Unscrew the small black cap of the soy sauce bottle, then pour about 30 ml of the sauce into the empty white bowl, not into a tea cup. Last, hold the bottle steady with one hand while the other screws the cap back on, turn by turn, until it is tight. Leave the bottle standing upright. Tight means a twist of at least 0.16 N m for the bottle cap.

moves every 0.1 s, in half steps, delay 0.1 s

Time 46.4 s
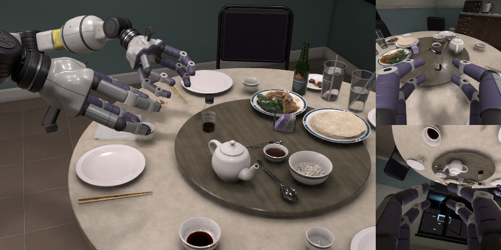C533 R472640479581553524459523588050t530463735i529538734m471537734r471462735e362583349 L490690617570537439434500425079t530552734i529447734m471447734r471553734e327693710

hold
hold
hold
hold
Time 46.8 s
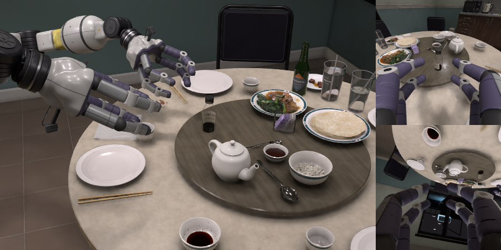C533 R472640479581553524459523588050t530463735i529538734m471537734r471462735e362583349 L490690617570537439434500425079t530552734i529447734m471447734r471553734e327693710

hold
hold
hold
hold
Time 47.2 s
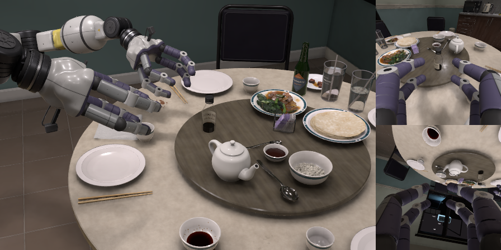C533 R472640479581553524459523588050t530463735i529538734m471537734r471462735e362583349 L490690617570537439434500425079t530552734i529447734m471447734r471553734e327693710

hold
hold
hold
hold
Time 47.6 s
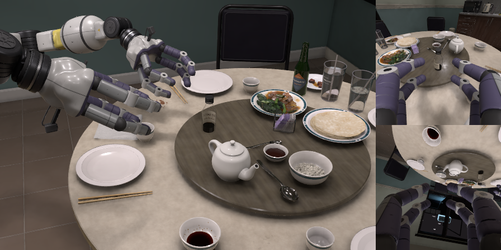C533 R472640479581553524459523588050t530463735i529538734m471537734r471462735e362583349 L490690617570537439434500425079t530552734i529447734m471447734r471553734e327693710

done
